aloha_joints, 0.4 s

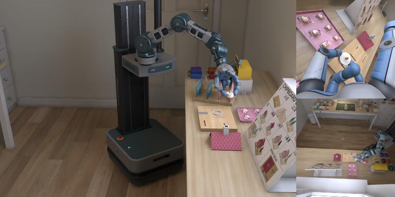R joints 29 -63 50 73 41 17 118, 807 67 108, 71 -28 -64, -36 -93 1, 33, tips 0 -28 158, 125 0 136, 0 24 158, 24 0 98. Torso joints 542. Base. Camera 2066 -1106 856, -79 44 -42, 49 87 -2
[0.500, -1.093, 0.876, 1.278, 0.723, 0.301, 2.056, 0.20, 0.000, -0.028, 0.158, 0.125, 0.000, 0.136, 0.000, 0.024, 0.158, 0.024, 0.000, 0.098, 0.542, 0.000, 0.000, 0.000]

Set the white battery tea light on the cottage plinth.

[0.596, -1.069, 0.928, 1.331, 0.646, 0.192, 2.085, 0.11, 0.000, -0.021, 0.156, 0.126, 0.000, 0.136, 0.000, 0.015, 0.154, 0.024, 0.000, 0.098, 0.542, 0.000, 0.000, 0.000]
